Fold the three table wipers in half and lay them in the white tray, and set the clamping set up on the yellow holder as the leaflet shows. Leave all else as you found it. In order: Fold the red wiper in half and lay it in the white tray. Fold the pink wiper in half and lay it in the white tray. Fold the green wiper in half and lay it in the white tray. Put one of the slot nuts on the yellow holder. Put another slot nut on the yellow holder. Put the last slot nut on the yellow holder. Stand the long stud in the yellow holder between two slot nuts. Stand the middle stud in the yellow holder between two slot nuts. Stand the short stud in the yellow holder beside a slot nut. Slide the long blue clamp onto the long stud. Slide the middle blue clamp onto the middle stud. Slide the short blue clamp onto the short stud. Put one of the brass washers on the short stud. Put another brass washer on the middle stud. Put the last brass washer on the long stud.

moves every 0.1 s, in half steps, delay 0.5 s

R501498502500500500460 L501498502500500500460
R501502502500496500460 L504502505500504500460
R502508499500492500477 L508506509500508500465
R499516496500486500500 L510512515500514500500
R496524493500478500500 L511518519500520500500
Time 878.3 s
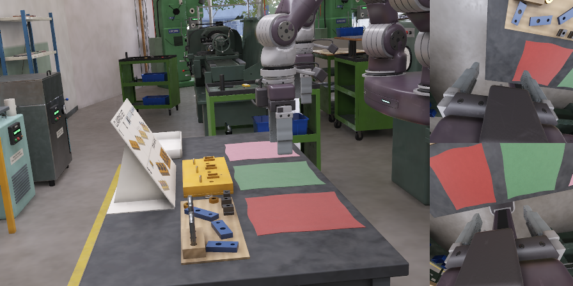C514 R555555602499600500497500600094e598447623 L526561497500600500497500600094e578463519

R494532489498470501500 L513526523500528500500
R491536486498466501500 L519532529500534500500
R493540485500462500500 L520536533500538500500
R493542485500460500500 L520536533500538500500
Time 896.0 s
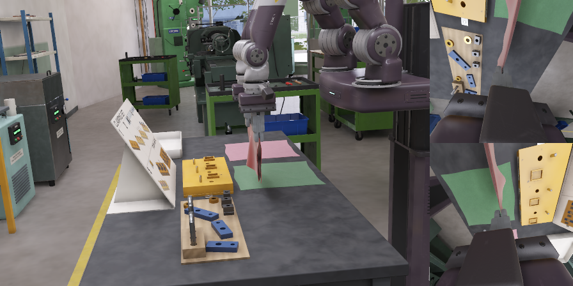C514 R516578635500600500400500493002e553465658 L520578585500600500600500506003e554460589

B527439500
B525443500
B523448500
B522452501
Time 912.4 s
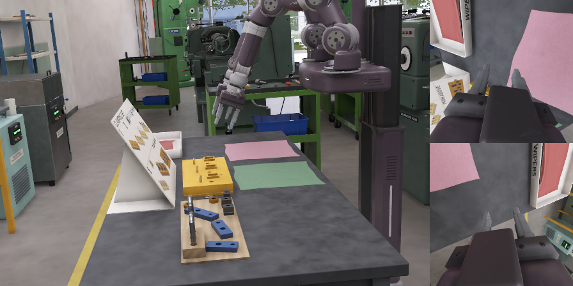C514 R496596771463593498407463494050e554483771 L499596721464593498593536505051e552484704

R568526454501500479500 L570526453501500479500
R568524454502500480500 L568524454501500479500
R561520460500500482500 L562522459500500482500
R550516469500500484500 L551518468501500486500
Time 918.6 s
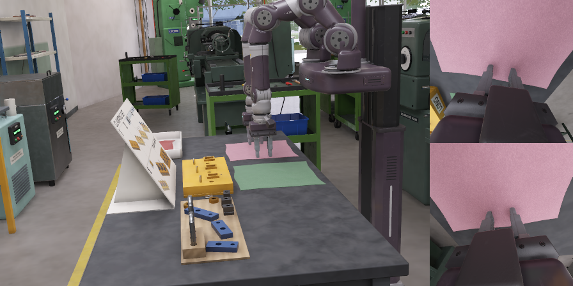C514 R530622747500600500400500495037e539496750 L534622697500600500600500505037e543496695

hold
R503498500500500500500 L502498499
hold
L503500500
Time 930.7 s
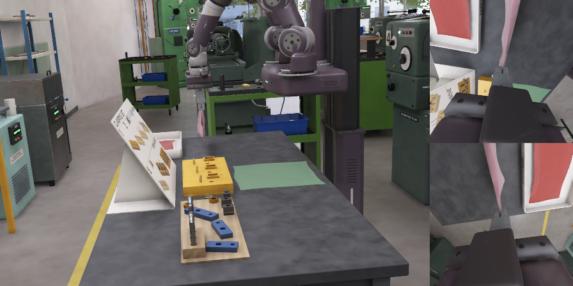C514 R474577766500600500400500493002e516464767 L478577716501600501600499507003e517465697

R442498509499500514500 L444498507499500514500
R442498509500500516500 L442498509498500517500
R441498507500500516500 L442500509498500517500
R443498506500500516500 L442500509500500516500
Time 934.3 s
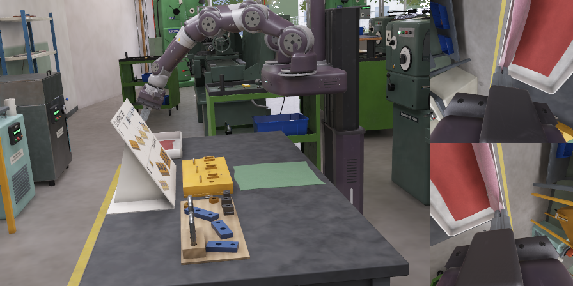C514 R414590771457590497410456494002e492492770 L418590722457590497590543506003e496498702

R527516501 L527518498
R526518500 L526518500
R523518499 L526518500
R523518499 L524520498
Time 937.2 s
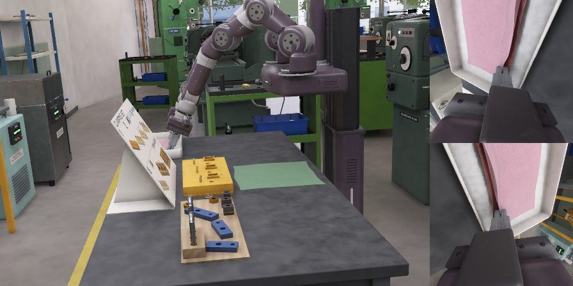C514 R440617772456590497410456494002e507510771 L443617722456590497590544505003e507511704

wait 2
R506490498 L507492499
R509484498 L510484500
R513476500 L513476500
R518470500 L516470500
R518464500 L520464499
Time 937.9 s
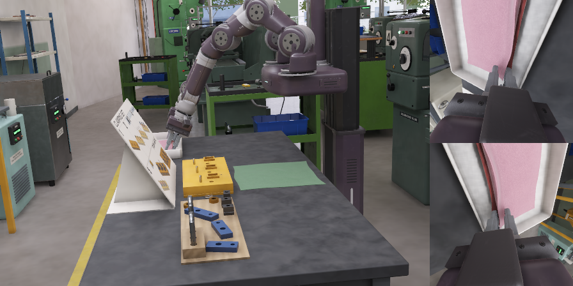C514 R440617772457590497410456494016e507510771 L443617722456590497590544505017e507511704

R521460501 L523458499
R523452499 L524452498
R526444500502500499534 L523446499499500498534
R526442500 L523442499
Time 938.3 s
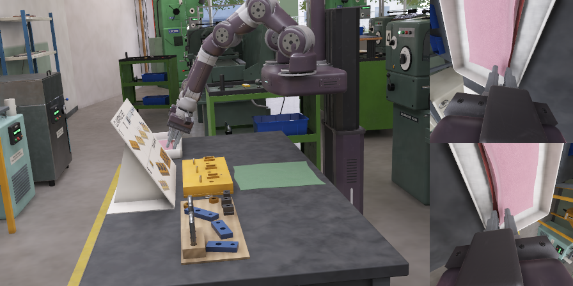C514 R441614773456590497410456494016e509507771 L445614723456590497589544505017e508508704

R521442501 L523442499
R516448500 L518448500
R513458500 L513456500
R507474499 L507474499500498500500
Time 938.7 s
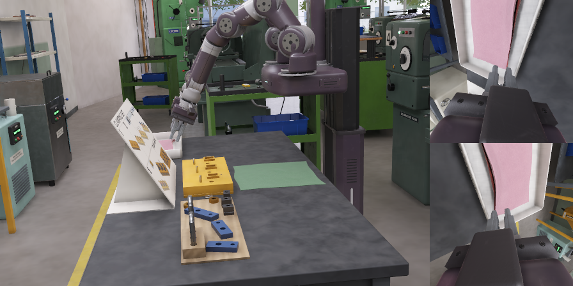C514 R445604773456590497410456494016e513499771 L449605723456590497589544505022e512500703

hold
hold
R503500500
hold
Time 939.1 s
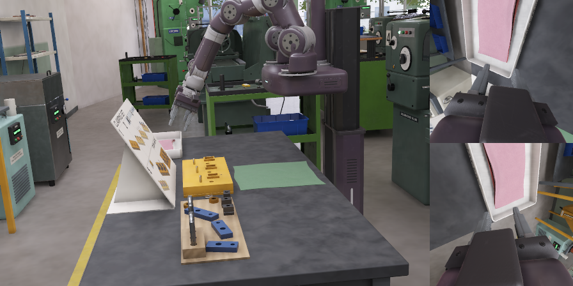C514 R449593773456590497410456494050e517488771 L453593723456590497590544505051e516489702

hold
L503498497
hold
hold
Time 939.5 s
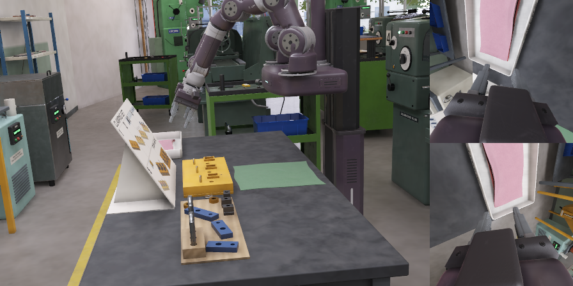C514 R450591773457590497410457494050e518484771 L453591723456590497590544506051e517486702

hold
L503498497 B499502500
B495509500
B490518500
L505496493 B485528500
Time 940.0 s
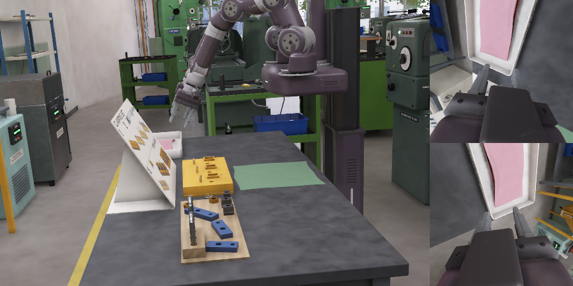C514 R450591773457590497410457494050e518485771 L454591723456590497590544506051e517486702

B480537500
B476544500
B472551500
B470556500
B468559500
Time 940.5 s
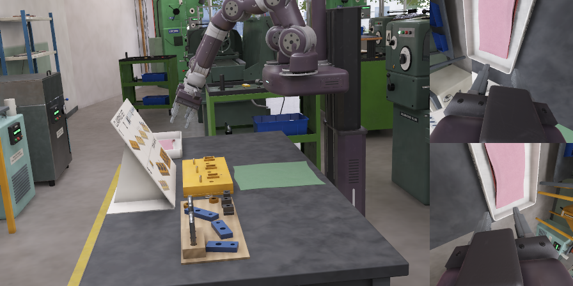C514 R452592770457590497410457494050e520484767 L455592720456590496590544506051e520486698

B467560500
B467560501
B468558501
B470555500
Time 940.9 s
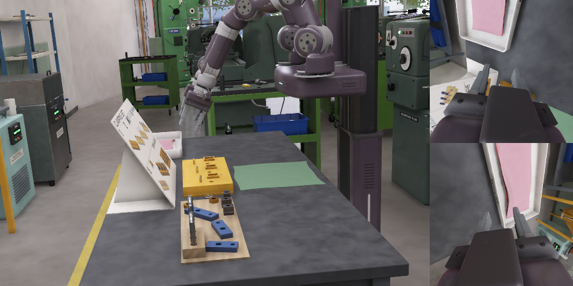C514 R462591752457590497410457494050e531484750 L466591702456590497590544506051e530486681

B473550500
B476544500
B480536500
B485527500
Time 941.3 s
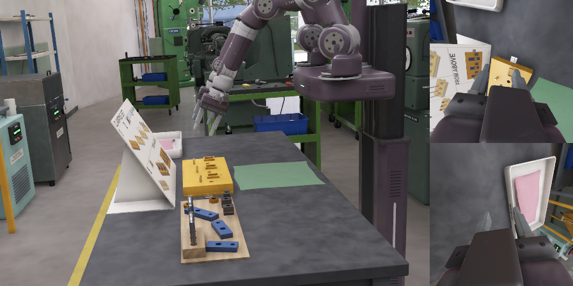C514 R477591727457590497410457494050e545484725 L481591677456590497590544506051e545486656

B491518500
hold
hold
hold
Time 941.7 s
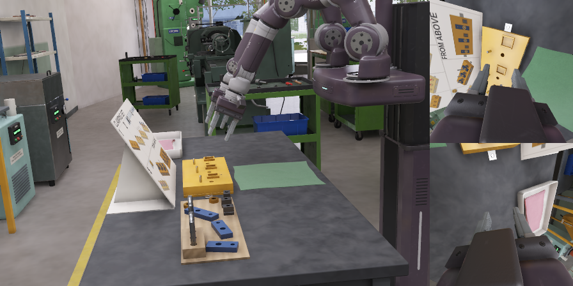C514 R490591706457590498410457494050e558485704 L494591656456590497590544506051e557486635

hold
hold
hold
hold
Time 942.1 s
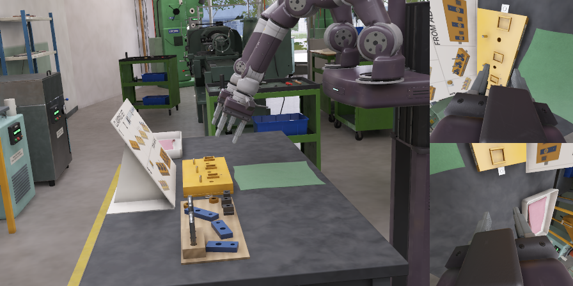C514 R495591697457590498410457494050e563485696 L499591647456590497590544506051e562486627

hold
hold
R511502491500500497500 L511502491500500497500
R523506484501500494500 L522506482501500494500
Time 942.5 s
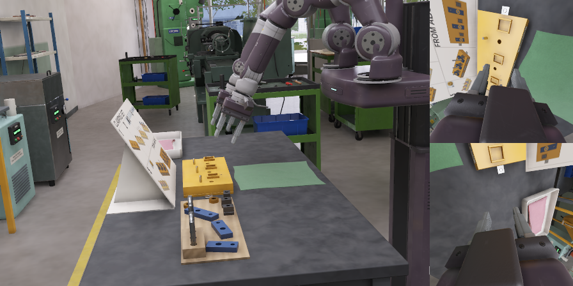C514 R494591699457590497410457494050e563485696 L498591649456590497590544506051e562486628

R532510473501500492500 L532512473501500492500
R542516466501500489500 L543518467501500489500
R555522457500500484500 L554522458502500483500
R563526451500500482500 L562526449502500480500
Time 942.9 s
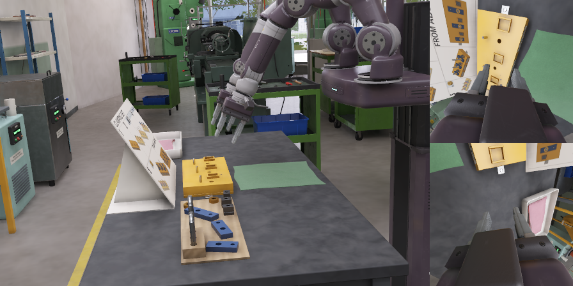C514 R494591698457590497410457494050e562485696 L498591648456590497590544506051e562486628

R566528448501502479500 L566528445501500479500
R568530447501502479500 L566530445501500479500
R566528445501500479500 L568530447501502479500
R566528445501500479500 L569528445501502479500
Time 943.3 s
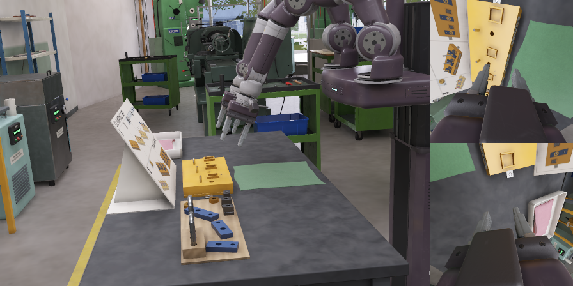C514 R500594694462593498408462494050e559482694 L504594644462592497592539506051e562485625

R568528447501500479500 L569526445501500479500
R566528448499500480500 L566528448501500479500
R557522456499500483500 L558524454500500482500
R548518463500500484500 L550520464500500484500
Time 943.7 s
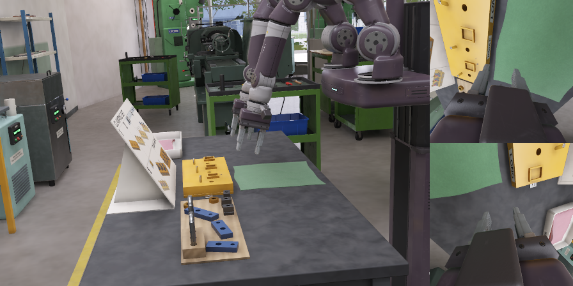C514 R514600683476597499403476495050e551478686 L517600633475597498597525506051e560482621

R535514471501500489500 L540514472501500489500
R526510478499500493500 L527510480501500492500
R514504489 L515504490
R506500498499500498500
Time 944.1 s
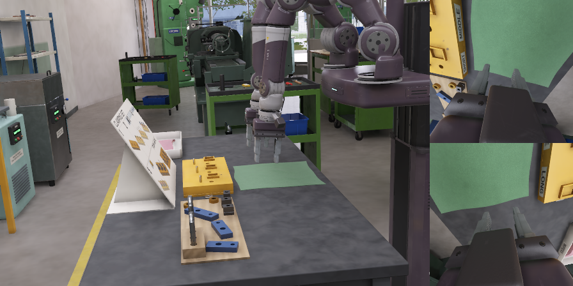C514 R528607672491600500401491495050e546481675 L531606622490600499599510505051e554482617

R501498502 L503500500
hold
hold
hold
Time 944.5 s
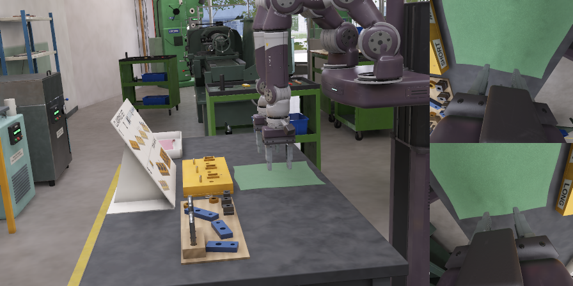C514 R536610665499600501400499495050e545484668 L539610615499600500600501505051e549484613

hold
hold
L501500502
hold
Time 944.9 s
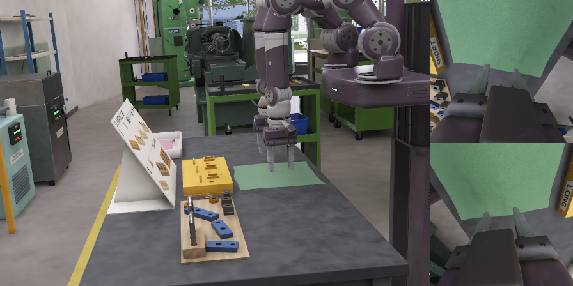C514 R536610665500600500400500495050e545484668 L540610615500600500600500505051e549484613

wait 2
R503506500 L503504500
R503514500 L503512500
R502522499 L503522500
R503530500 L500530500
R501532502 L502532499
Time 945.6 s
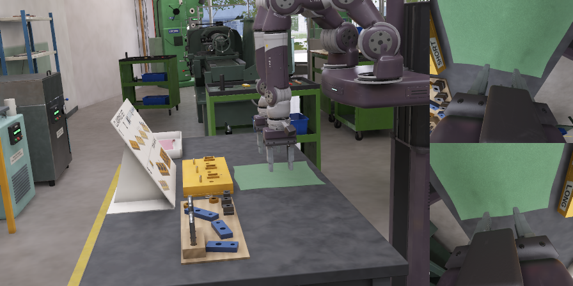C514 R536610665500600500400500495050e545484668 L540611615500600500600500505051e549484613

R501532502 L502530499
R502526499 L502524499
R503518500 L503518500
L503508500500500500500
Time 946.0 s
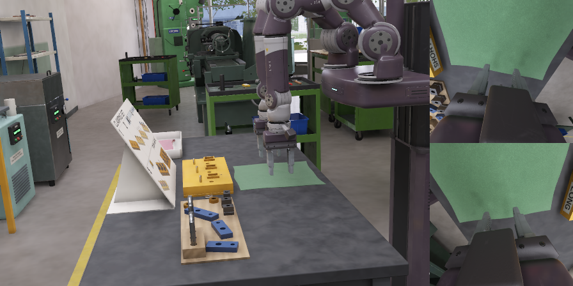C514 R536614665500600500400500495050e545487668 L540614615500600500600500505051e549487613

hold
hold
hold
R502500499
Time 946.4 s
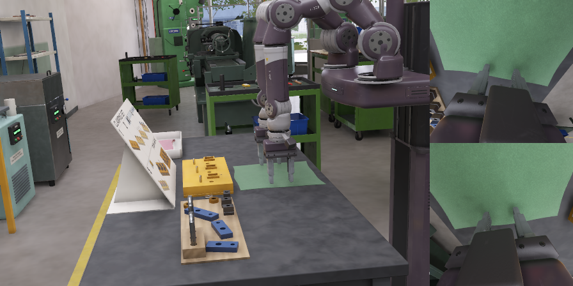C514 R536621665500600500400500495050e545494668 L540621615500600500600500505051e548494613

hold
hold
R501500502 L501502502
R501502502 L501504502
R503504500 L503504500
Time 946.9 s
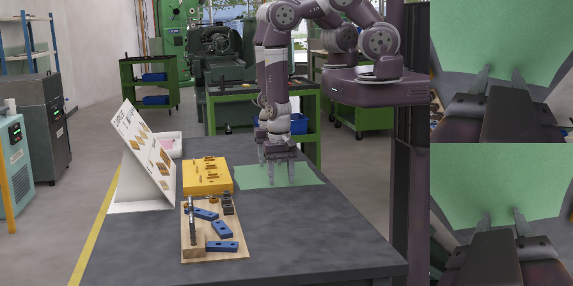C514 R536621665500600500400500495050e545495668 L540621615500600500600500505051e548495613

R503504500 L502502499
R503502500 L502502499
R503502500
R503504500 L503504500
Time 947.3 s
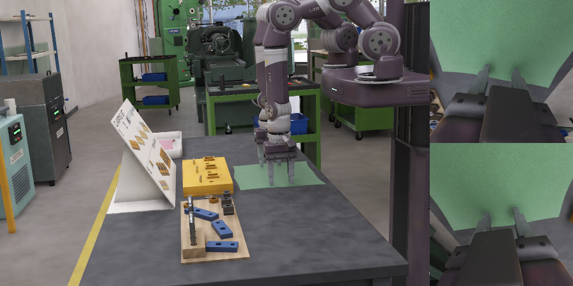C514 R536622665500600500400500495050e545495668 L540622615500600500600500505051e548495613

hold
hold
L502502499
hold
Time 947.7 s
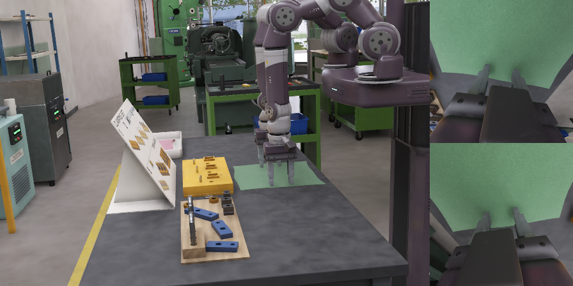C514 R536622665500600500400500495050e545496668 L540622615500600500600500505050e548496613

R503502500
hold
R503502500499500498490 L503504500500500500490
R503504500499500498490 L503504500500500500490
hold
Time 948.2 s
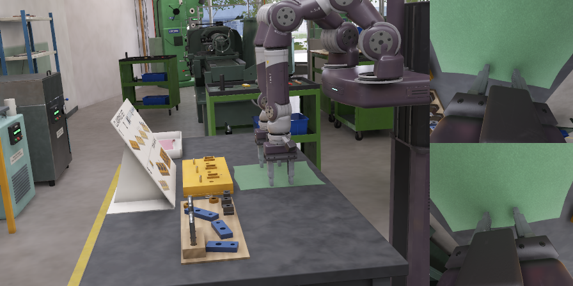C514 R536622665499600500400500495050e545496668 L540622615500600500600500505050e549496613

R503502500 L504502499
R503502500500500500492 L504502499500500500492
hold
L504504499500500497496
R503504500500502497503 L503504500500500497503
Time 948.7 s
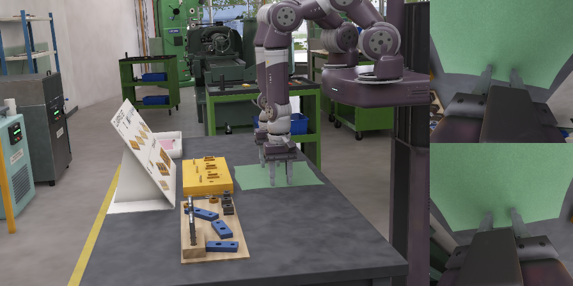C514 R536622665500600500400500495041e545496668 L539622615500600500600500505041e549496613

R503504500500502497494 L503502500500500500492
R503504500500500500490 L502504499500500500490
R504502502
L504502499
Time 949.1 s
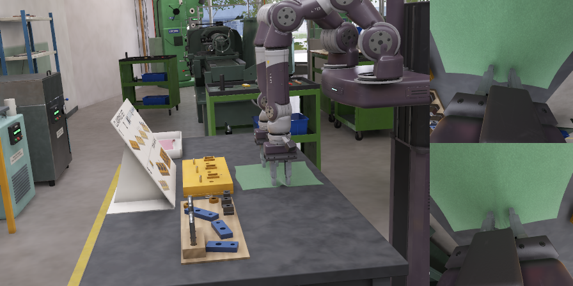C514 R536622665499600500400499495033e546496668 L539622615499600500600501505033e549496613

R504504502499500498494 L504502499500500500493
L504504499
hold
R503502500
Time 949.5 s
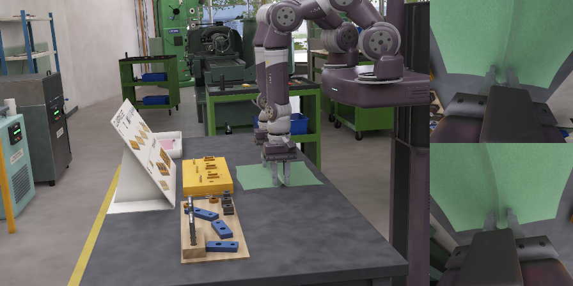C514 R536622665500600500400500495027e545496668 L539622615500600500600500505027e549496613

R503502500502500499490 L504504499500498497493
R504504502
R504504502500500500504 L504502499500500500500
hold
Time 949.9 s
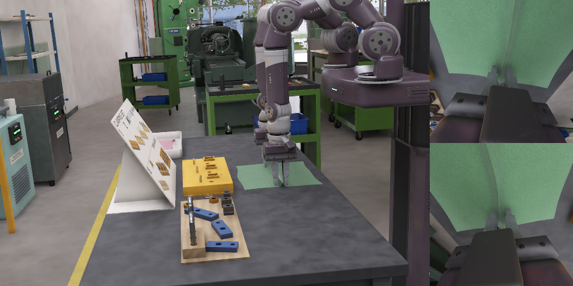C514 R536622665500600499400500495021e546496669 L539622615499600500600501505020e549496613

R503502500500500500493 L504504499500500500493
R503502500500500500493 L504504499499500498493
R501504502
R500504500500502500495
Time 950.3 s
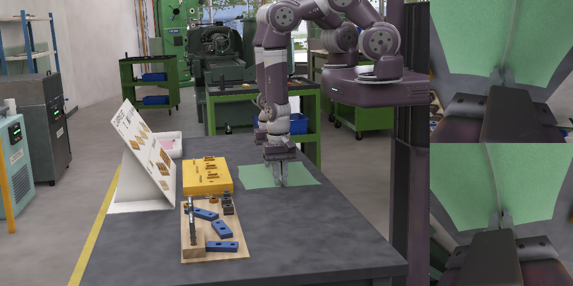C514 R536622665500600500400500495011e545496668 L539622615500600500600500506013e548496613

hold
R500502500
hold
L503502500
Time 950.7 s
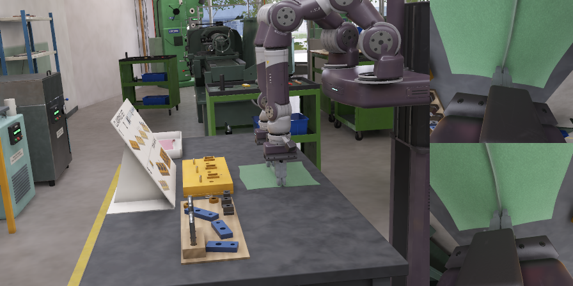C514 R537622665500600500400500495006e546496668 L539622615500600500600500505003e549496613

R500504500
hold
R500502500 L503504500
hold
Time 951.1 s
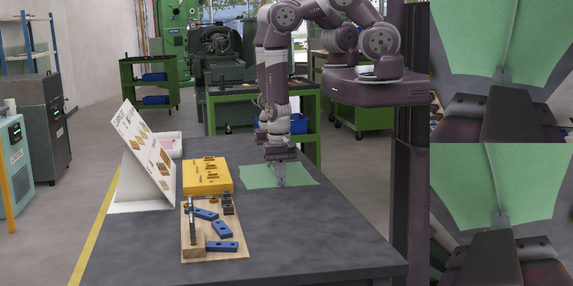C514 R537622665500600500400500495002e545496668 L539622615500600499600500505003e548496613

hold
hold
R500504500
hold
hold
R500502500
L503502500
hold
L503504500
hold
R500504500
hold
hold
R500502500
L503502500
hold
L503504500
R500504500
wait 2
R500502500
